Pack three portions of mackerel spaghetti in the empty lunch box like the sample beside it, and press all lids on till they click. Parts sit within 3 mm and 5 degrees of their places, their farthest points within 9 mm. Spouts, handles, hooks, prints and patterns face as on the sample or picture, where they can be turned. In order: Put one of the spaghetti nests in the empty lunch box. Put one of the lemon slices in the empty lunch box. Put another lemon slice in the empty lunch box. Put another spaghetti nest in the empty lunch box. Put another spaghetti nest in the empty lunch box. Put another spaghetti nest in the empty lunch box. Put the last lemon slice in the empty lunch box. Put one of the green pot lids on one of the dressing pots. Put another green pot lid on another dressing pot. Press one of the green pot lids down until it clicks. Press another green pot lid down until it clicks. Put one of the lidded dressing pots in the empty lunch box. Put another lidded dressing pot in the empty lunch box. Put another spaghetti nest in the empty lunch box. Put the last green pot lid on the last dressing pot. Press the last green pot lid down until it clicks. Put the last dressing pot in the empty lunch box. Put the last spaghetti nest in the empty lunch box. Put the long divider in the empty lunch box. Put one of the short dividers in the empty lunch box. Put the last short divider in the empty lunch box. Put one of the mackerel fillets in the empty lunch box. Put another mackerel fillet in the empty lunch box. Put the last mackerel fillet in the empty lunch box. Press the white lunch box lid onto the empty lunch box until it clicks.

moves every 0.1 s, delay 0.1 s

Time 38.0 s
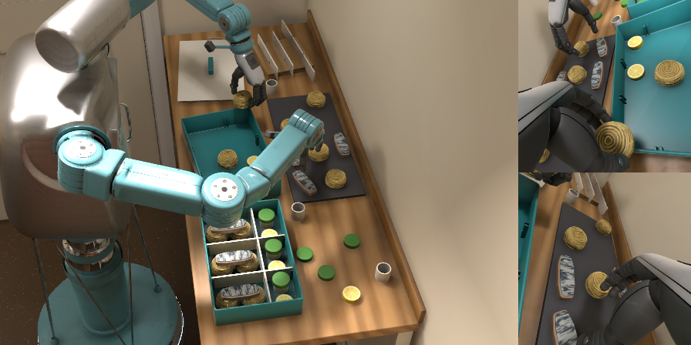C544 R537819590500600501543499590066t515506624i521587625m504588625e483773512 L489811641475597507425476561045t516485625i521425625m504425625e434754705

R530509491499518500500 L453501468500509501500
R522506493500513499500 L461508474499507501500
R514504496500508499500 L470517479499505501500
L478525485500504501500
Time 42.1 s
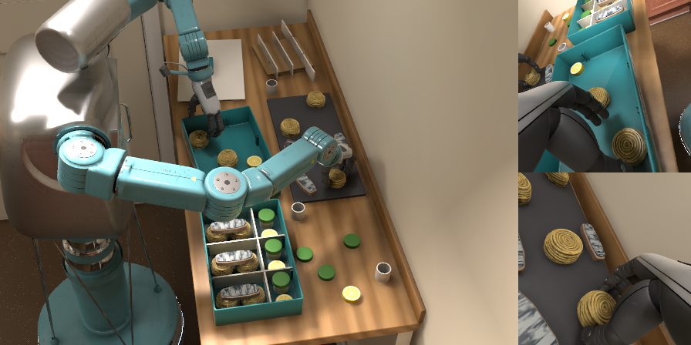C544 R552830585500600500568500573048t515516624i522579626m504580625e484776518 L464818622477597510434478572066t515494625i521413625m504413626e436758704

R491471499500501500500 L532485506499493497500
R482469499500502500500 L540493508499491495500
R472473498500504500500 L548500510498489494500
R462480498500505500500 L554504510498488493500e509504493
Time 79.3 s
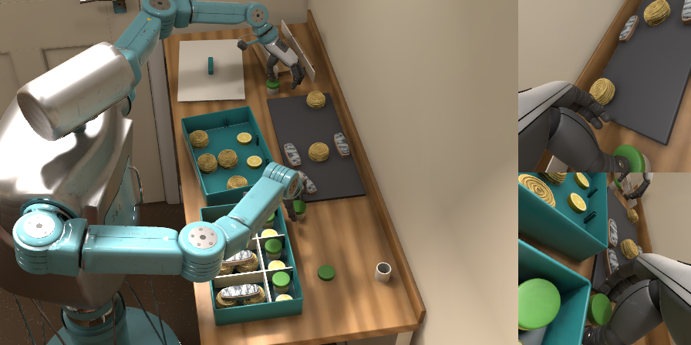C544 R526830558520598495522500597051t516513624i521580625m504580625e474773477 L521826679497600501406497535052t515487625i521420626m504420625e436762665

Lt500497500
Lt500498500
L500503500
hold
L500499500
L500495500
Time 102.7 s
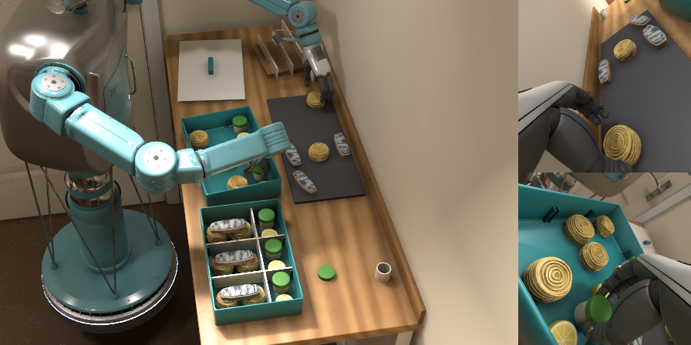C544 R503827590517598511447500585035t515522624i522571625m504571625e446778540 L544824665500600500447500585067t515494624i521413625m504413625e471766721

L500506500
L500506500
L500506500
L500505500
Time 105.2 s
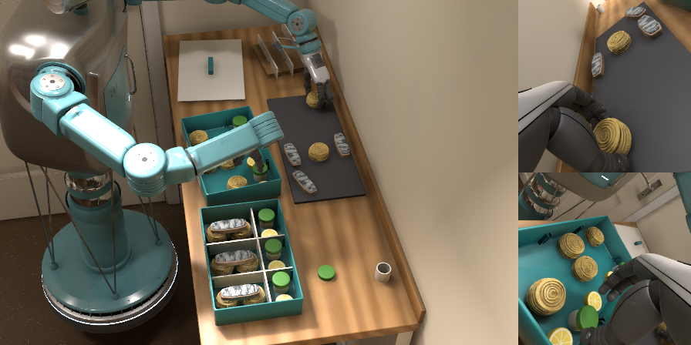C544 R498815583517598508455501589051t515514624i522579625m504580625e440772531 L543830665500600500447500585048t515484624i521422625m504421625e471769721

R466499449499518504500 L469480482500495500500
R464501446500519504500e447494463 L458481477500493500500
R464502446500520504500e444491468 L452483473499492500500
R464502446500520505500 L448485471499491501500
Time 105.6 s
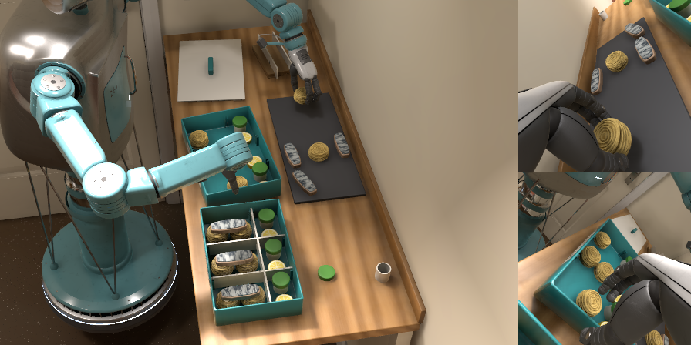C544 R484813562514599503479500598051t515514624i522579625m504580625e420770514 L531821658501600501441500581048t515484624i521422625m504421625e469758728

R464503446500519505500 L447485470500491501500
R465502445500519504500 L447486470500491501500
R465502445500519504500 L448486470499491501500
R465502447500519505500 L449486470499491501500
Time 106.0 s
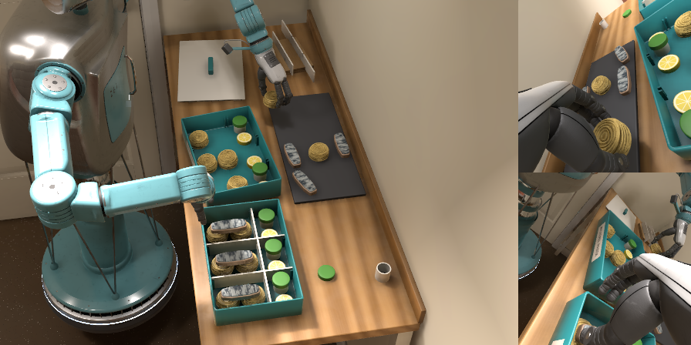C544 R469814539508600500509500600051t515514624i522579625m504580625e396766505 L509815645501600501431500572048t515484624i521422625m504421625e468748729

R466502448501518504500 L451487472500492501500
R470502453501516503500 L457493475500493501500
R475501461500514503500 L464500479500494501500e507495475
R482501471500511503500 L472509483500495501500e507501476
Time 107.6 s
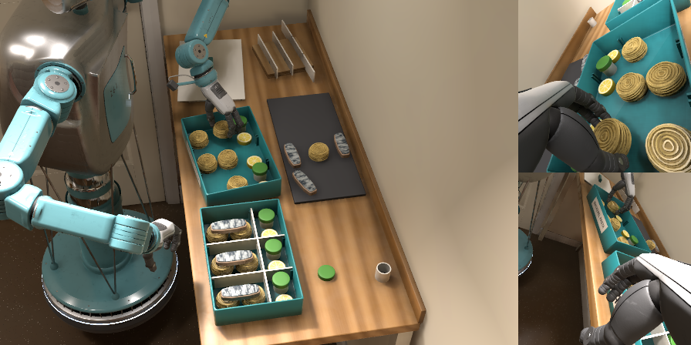C544 R448815507500600500546500589051t515514624i522579625m504580625e373758504 L477827627500600500419500559048t515484624i521422625m504421625e474754709

L493513499e501508495
L494510500500500500500
L497505500
hold
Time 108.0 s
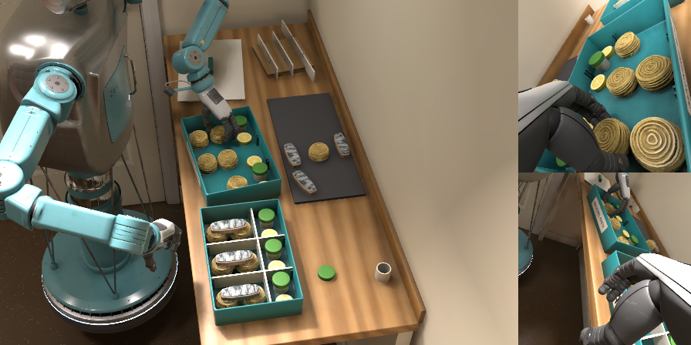C544 R448815507500600500546500589051t515514624i522579625m504580625e373758504 L475831627500600500419500558048t515484624i521422625m504421625e474758708

hold
R496500501 L500501500t501492499i499505499m500502499
R491500501 Lt500497500i500502500m500501500
R487500501 L499501500t500501500i500499500m500499500
R487501502 L500501500t500501500i500499500m500499500
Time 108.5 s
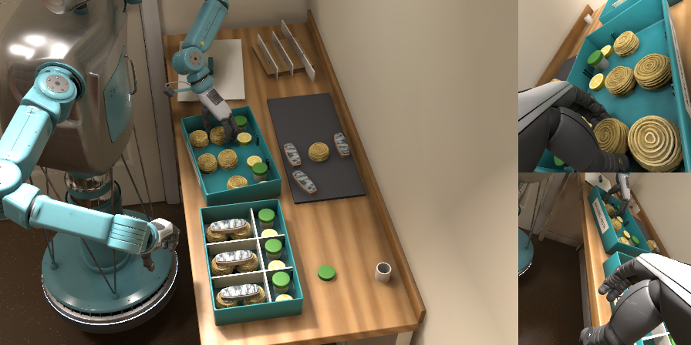C544 R446815507500600500546500589051t515514624i522579625m504580625e372757504 L475832627500600500419500558048t516485624i521422625m504421625e474758708

R488501502 Lt500502500i500498500m500498500
R491500501 L500498500t500502500i500498500m500497500
R495500500 L500489500t500506500i500494500m500494500
L500479501
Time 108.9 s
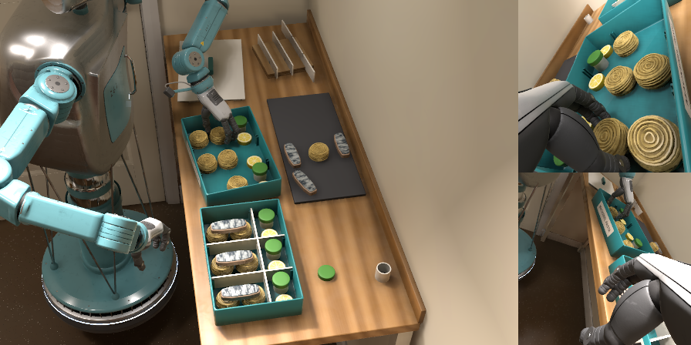C544 R441815508500600500546500589051t515514624i522579625m504580625e367755505 L474832627500600500419500558053t515487625i521419625m504419625e474758708

L502471504i500496500
L504466509500501500500e495475516
L507467515e492472521
L510471521500502500500e489478528
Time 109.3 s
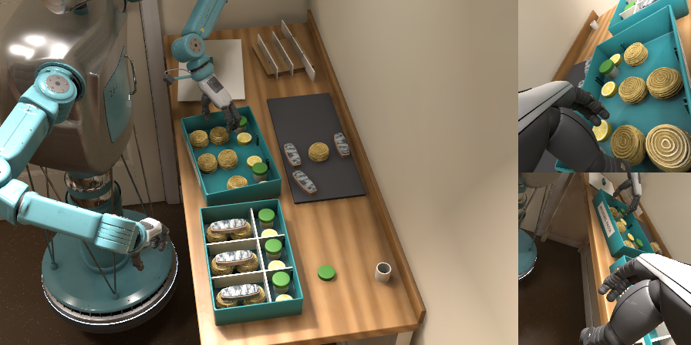C544 R441815508500600500546500589051t515514624i522579625m504580625e367755505 L475820629500600500419500559063t515492625i521414625m504414625e473750712

Re499503500 L514478528500503500500
L517484533500503500500
L520489539500504501500
R500499500 L521491543500504500500
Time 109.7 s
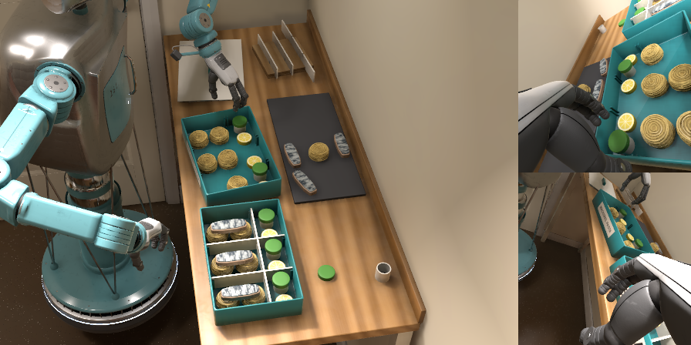C544 R441815508500600500546500589051t515514624i522579625m504580625e367756505 L481810640500600500421500561063t515492625i521414625m504414625e468744727

L519495540500504500500e477500538
L516498533501503500500
L512503523501502500500
L508506515
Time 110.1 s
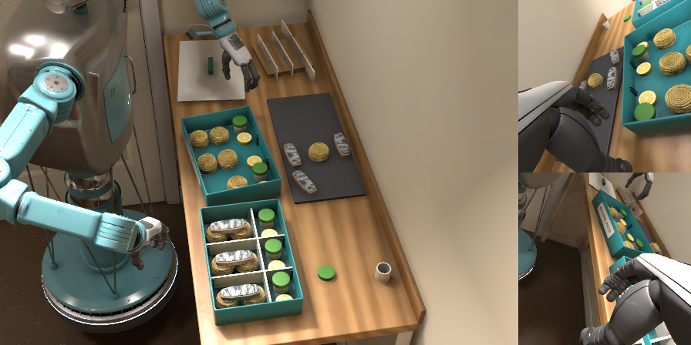C544 R441815508500600500546500589051t515514624i522579625m504580625e367756505 L489808656500600499425500566063t515492625i521414625m504414625e458744744

L504504508
L501501502
hold
hold
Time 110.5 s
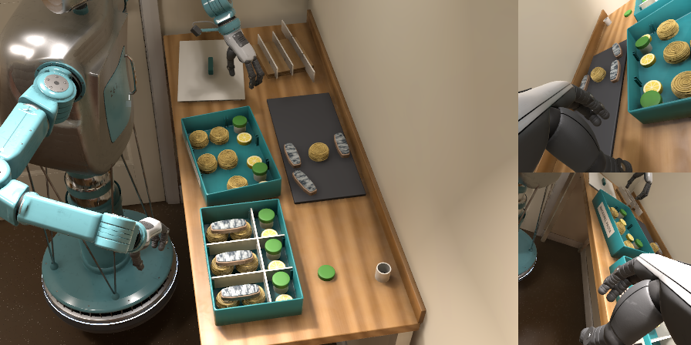C544 R441815508500600500546500589051t515514624i522579625m504580625e367756505 L491809661500600500425500567063t515492625i521414625m504414625e456746747

B500499501
L500500500 B499495505
B498487514
B497478526
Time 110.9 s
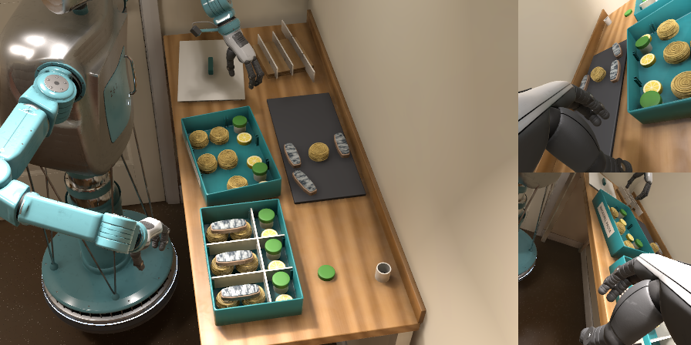C544 R441815508500600500545500589051t515514624i522579625m504580625e367756505 L491809661500600500425500566063t515492625i521414625m504414625e455746746

B496469536
B496461545
B495453553
B495447561
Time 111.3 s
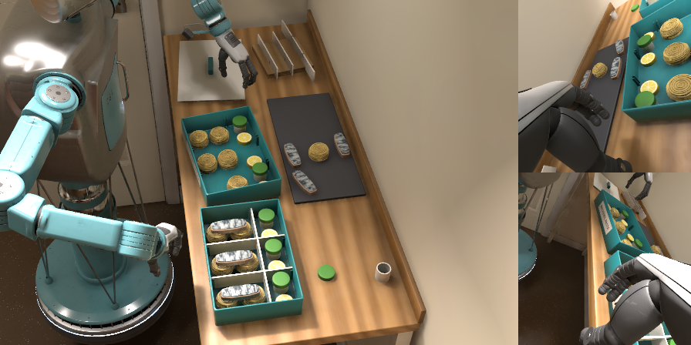C544 R452815503500600500536500593051t515514624i522579625m504580625e379756492 L485809660500600500418500558063t515492625i521414625m504414625e440746742

B494442567
B494438572
B494435575
B495434577
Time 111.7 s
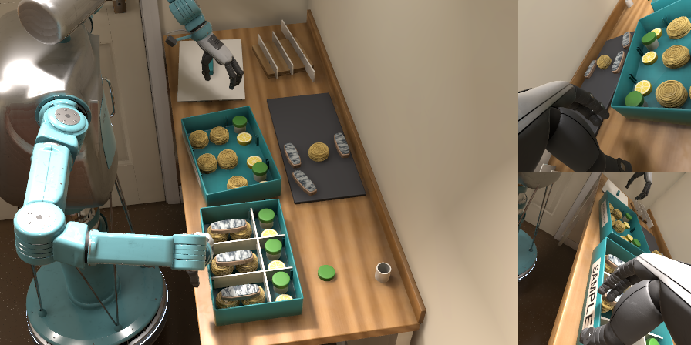C544 R473815497500600500516500599051t515514624i522579625m504580625e404756471 L474809657500600500408500540063t515492625i521414625m504414625e414746728

B495433577
B495434577
B494436574
B494439570
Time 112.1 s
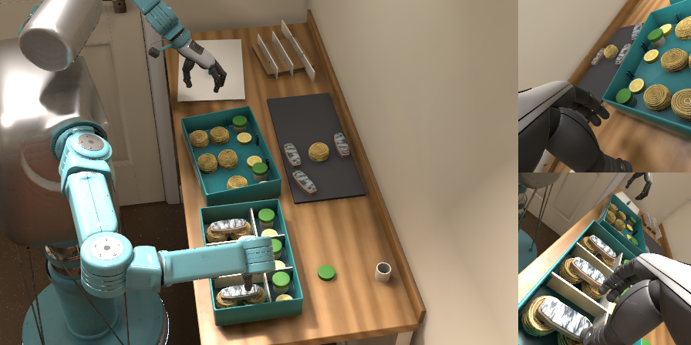C544 R500815496500600500492500600051t515514624i522579625m504580625e438756454 L462809651500600500401500517063t515492625i521414625m504414625e387746706

B495444565
B495449559
B495456551
B496464543
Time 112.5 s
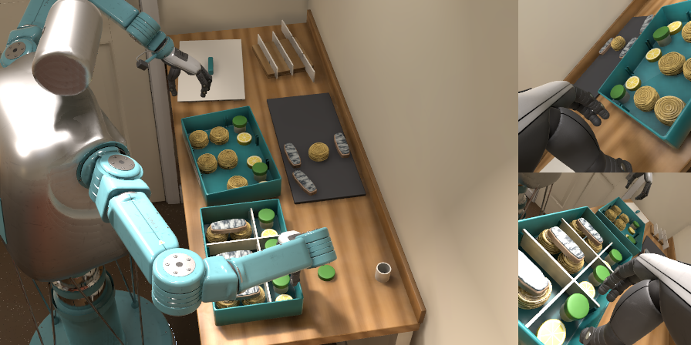C544 R522815499500600500472500596051t515514624i522579625m504580625e470756446 L453809644500600500400500497063t515492625i521414625m504414625e368746683

B497472533
B497480523
B498489512
hold
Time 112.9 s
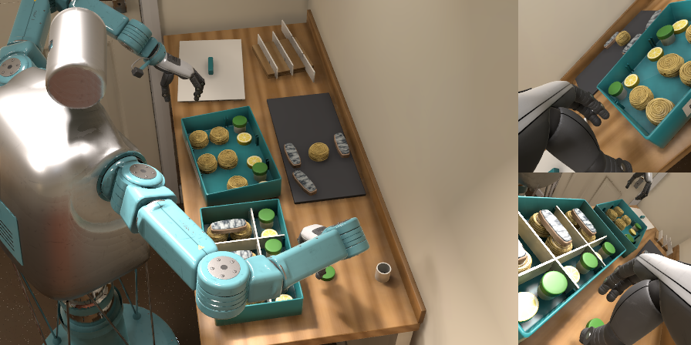C544 R533815503500600500462500592051t515514624i522579625m504580625e487756445 L450809640500600500401500486063t515492625i521414625m504414625e361746669

hold
hold
hold
hold
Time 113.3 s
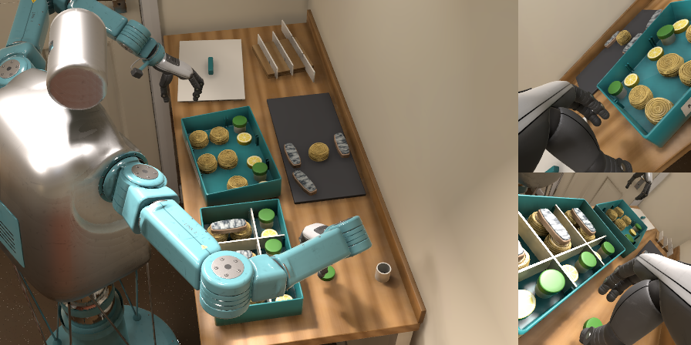C544 R534815504500600500461500592051t515514624i522579625m504580625e488756445 L449809640500600500401500486063t515492625i521414625m504414625e361746668

R505508505
R510516511500499500500
R515524515500498500500
R517526517500498500500
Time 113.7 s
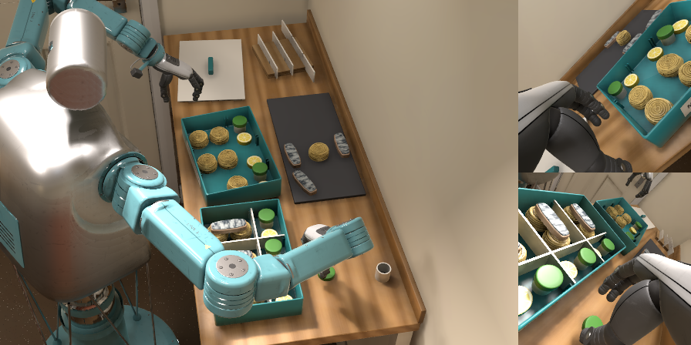C544 R536818506500600500461500592051t515514624i522579625m504580625e491757447 L449809640500600500401500486063t515492625i521414625m504414625e361746668

R514523515
R510517510500499500500
R505508505
R502502502
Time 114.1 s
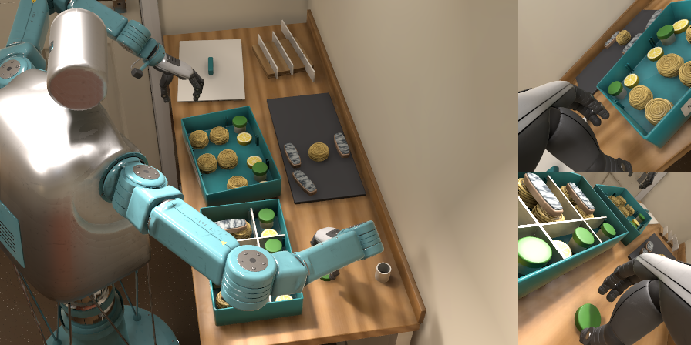C544 R542828511499600500459500591051t515514624i522579625m504580625e498762454 L449809640500600500401500486063t515492625i521414625m504414625e361746668

hold
R500500500
R500501500
R500508500
R500515500500500499500
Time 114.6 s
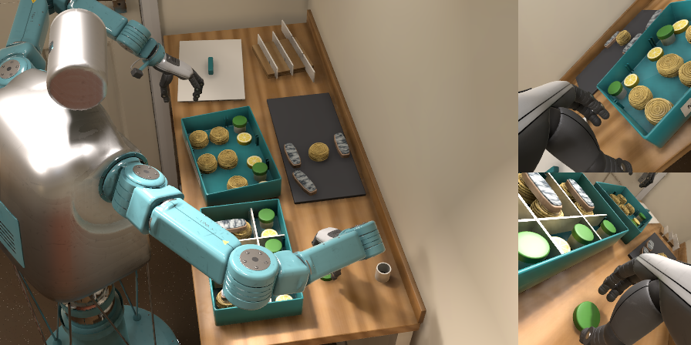C544 R542829512500600500459500591051t515514624i522579625m504580625e499763454 L449809640500600500401500486063t515492625i521414625m504414625e361746668

R500516500
R500513500
R500508500
hold
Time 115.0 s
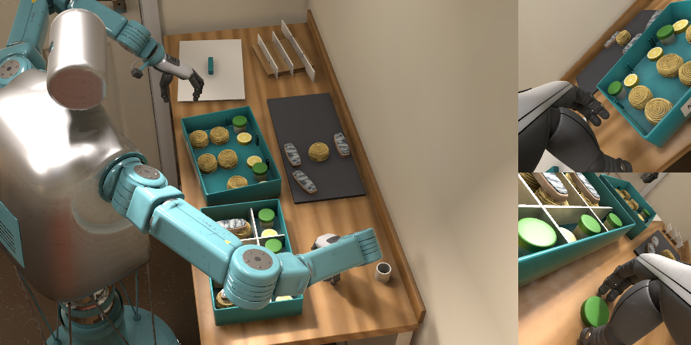C544 R542835512500600500459500591051t515514624i522579625m504580625e500764455 L449809640500600500401500486063t515492625i521414625m504414625e361746668

Ri499501500
Rm500501500
Rt500504500i500498500m500498500
Rt500510500i500492500m500492500
Rt500502500i500498500m500498500
Rt500505500i500497500m500499500
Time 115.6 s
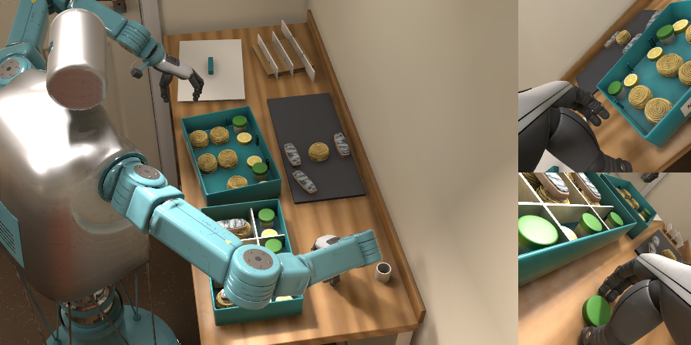C544 R542835512500600500459500591047t515516624i521578625m504578625e500764456 L449809640500600500401500486063t515492625i521414625m504414625e361746668

R501501499500501500500t500507499i500496500m500499500
R509496499502504501500
R519490497504508501500
R531482496507514502500t500505499i500496499m500497499
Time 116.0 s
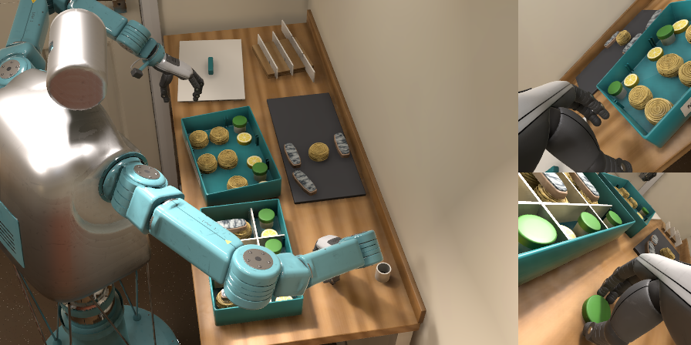C544 R544835512500600501461499592037t515522624i521574625m504575625e500764456 L449809640500600500401500486063t515492625i521414625m504414625e361746668

R540476494509519502500i500495499
R544474494510521502500
R543476494509521501500m500499500
R538481495508518500500
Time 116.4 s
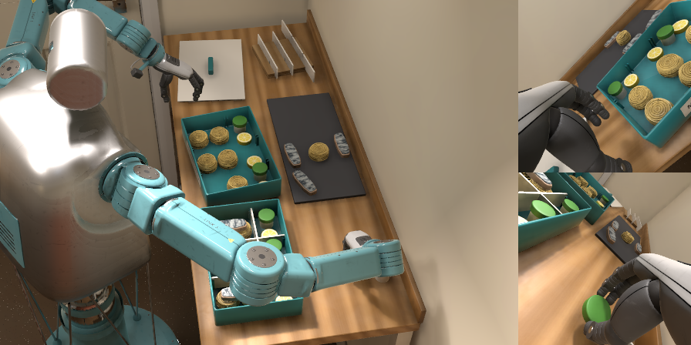C544 R559825510498599513486487598036t515522624i521573625m504573624e502765459 L449809640500600500401500486063t515492625i521414625m504414625e361746668

R530488496506514499500
R521498497504510499500
R513503498503507499500
R506504499
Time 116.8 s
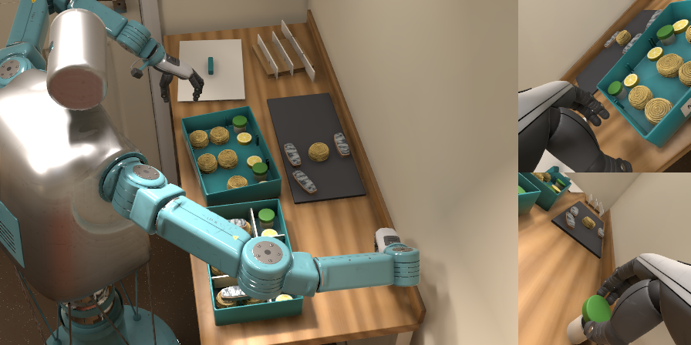C544 R573820509502597523507477597036t515522624i521573625m504573625e505767463 L449809640500600500401500486063t515492625i521414625m504414625e361746668

hold
hold
hold
hold
R500505500t501505499
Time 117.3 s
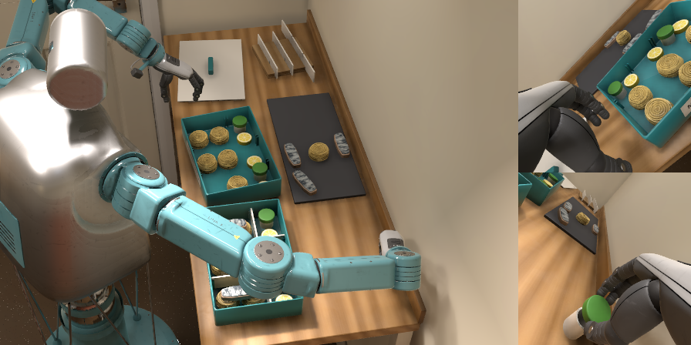C544 R574821509503597524510476597036t515522624i521573625m504573625e505768464 L449809640500600500401500486063t515492625i521414625m504414625e361746668

R501509500
R501510500
R501509500
R500507500
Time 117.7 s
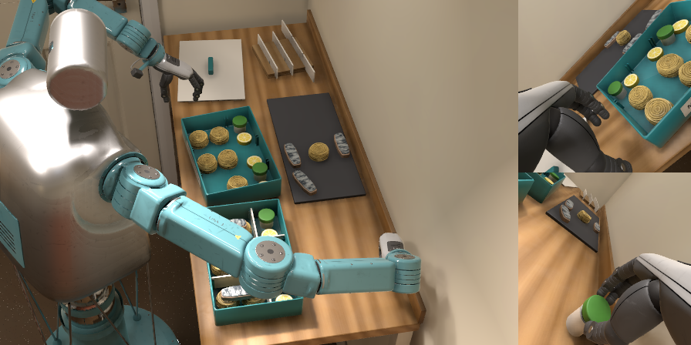C544 R575824508503597524509476597036t515522624i521573625m504573625e506769465 L449809640500600500401500486063t515492625i521414625m504414625e361746668

R500505500
R500503501
R501502503
R501501504499500501500
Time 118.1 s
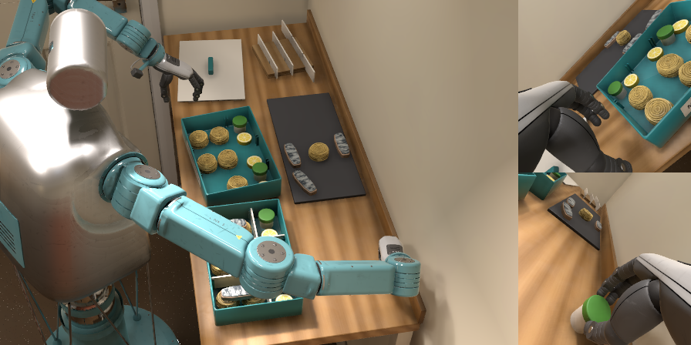C544 R575826509504597524509476597036t515522624i521573625m504573625e506770465 L449809640500600500401500486063t515492625i521414625m504414625e361746668

R500500504496500501500
R500501504491500501500
R500501504488500501500
R500502505487500501500
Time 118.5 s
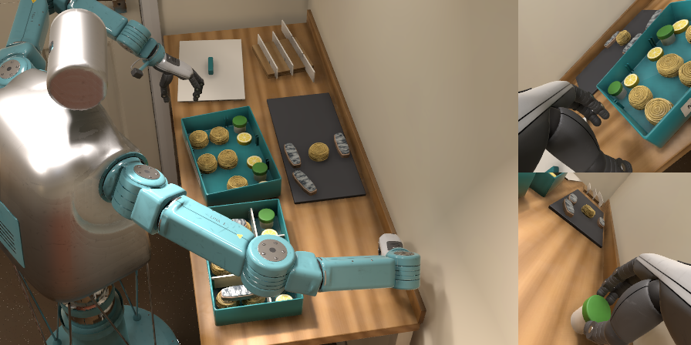C544 R575827510502598517510483598036t515522624i521573625m504573625e507769466 L449809640500600500401500486063t515492625i521414625m504414625e361746668

R500502504487500501500
R501502502492500501500
R500502500497500500500
hold
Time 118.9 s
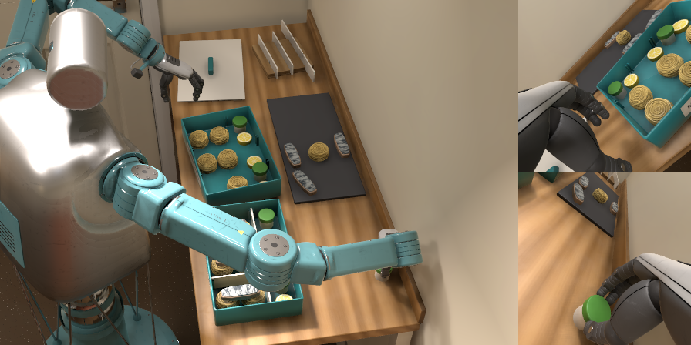C544 R575828511501600501510499600036t515522624i521573625m504573625e508768469 L449809640500600500401500486063t515492625i521414625m504414625e361746668

hold
hold
R501501500t501504500i499497500
Rt500501500i500499500
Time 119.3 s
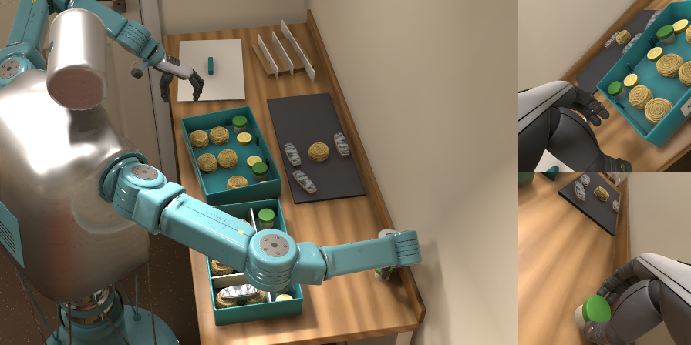C544 R575828511501600500510500600036t515522624i521573625m504573625e508768468 L449809640500600500401500486063t515492625i521414625m504414625e361746668

Rt500499500i500501500m500501500
R500500500t500499500m500502500
R500499500t500498500i500502500m500503500
R500498500t500498500i500503500m500503500
R500494500t500494500i500505500m500505500
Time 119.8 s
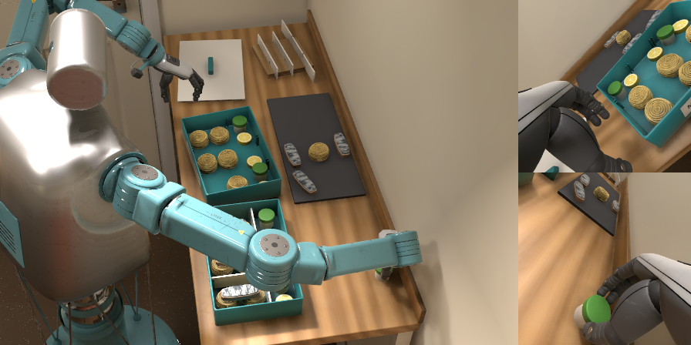C544 R575828511501600500510500600040t515520624i521575625m504575625e508768469 L449809640500600500401500486063t515492625i521414625m504414625e361746668

R500490501
R499490503500500499500t500495500
R499493505499500496500
R500496511499500492500
